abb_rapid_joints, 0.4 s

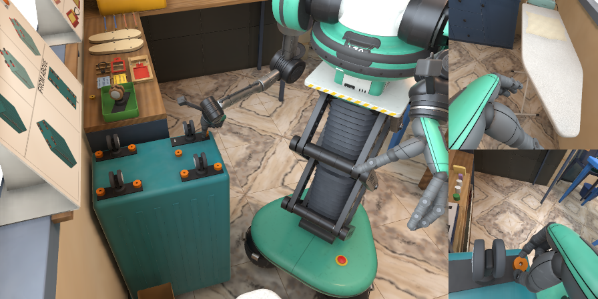R joints -18 6 16 111 -23 -113 143, 197 -435 734, 10 -24 -97, -93 -37 0, 9, tips 12 28 124, 15 62 126, 7 44 66, -9 40 58, -21 40 53. L joints 70 65 -57 135 -136 97 -34, 483 211 1109, 59 -40 -70, -36 -91 21, 96, tips 15 12 123, 21 -106 124, 4 -106 125, -13 -107 122, -28 -104 102. Torso joints 299. Base. Camera 944 232 1568, -58 -45 -68, -60 80 -2
T_ROB_R: MoveAbsJ [-17.5,6.0,15.7,110.7,-22.8,-113.2,143.3], vmax, fine, tool0;
T_ROB_R: g_MoveTo 9.4;
T_ROB_R: Set_thumb [11.8,28.4,124.2];
T_ROB_R: Set_index [15.3,61.8,125.7];
T_ROB_R: Set_middle [6.7,43.7,65.5];
T_ROB_R: Set_ring [-9.4,40.3,58.0];
T_ROB_R: Set_little [-21.3,40.1,53.2];
T_ROB_L: MoveAbsJ [70.1,65.5,-57.4,135.2,-136.3,96.6,-34.3], vmax, fine, tool0;
T_ROB_L: g_MoveTo 96.0;
T_ROB_L: Set_thumb [15.1,12.0,123.1];
T_ROB_L: Set_index [21.1,-105.6,124.2];
T_ROB_L: Set_middle [4.0,-106.2,125.3];
T_ROB_L: Set_ring [-12.6,-106.9,121.5];
T_ROB_L: Set_little [-28.1,-104.4,102.2];
Set_torso [299.2];
Set_base [0.0,0.0,0.0];

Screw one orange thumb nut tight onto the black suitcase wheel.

T_ROB_R: MoveAbsJ [-12.2,-2.7,22.5,108.9,-32.0,-112.3,138.5], vmax, fine, tool0;
T_ROB_R: g_MoveTo 10.6;
T_ROB_R: Set_thumb [12.3,26.9,124.2];
T_ROB_R: Set_index [15.1,62.9,125.0];
T_ROB_R: Set_middle [6.7,43.7,66.4];
T_ROB_R: Set_ring [-9.4,39.5,58.6];
T_ROB_R: Set_little [-21.3,39.5,53.2];
T_ROB_L: MoveAbsJ [70.2,65.5,-57.2,135.5,-136.1,96.7,-34.3], vmax, fine, tool0;
